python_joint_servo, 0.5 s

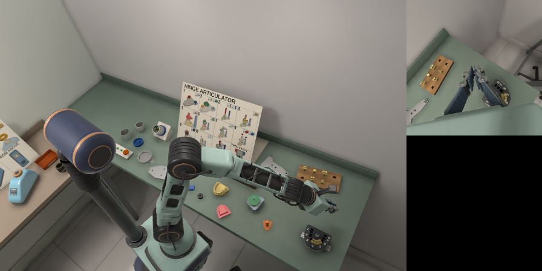R joints 34 17 -8 114 40 16 -48, 497 -360 146, 53 -29 -80, -48 -88 0, 6. Torso joints 285. Base. Camera -72 -551 1191, 36 58 -73, 72 -67 -18
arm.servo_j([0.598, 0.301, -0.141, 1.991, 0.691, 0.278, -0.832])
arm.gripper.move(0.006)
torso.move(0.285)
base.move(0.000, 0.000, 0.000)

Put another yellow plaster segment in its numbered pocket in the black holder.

arm.servo_j([1.024, 0.311, 0.010, 2.037, 0.986, 0.543, -1.603])
arm.gripper.move(0.000)
